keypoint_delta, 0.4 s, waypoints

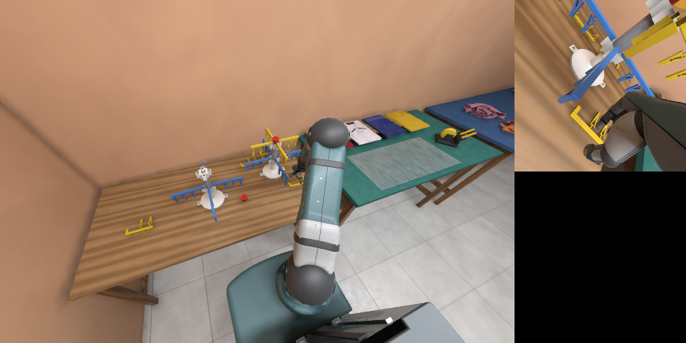R 245 774 643, 28 95 -16, -21 22 95, 17, tips 15 24 124, 15 69 125, 6 43 74. Base. Head -20 48. Camera 881, 0 74 68, 100 0 0

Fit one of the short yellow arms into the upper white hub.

R490549502533499574529482566t500500500i500500500m500500500 B500500500 E501500
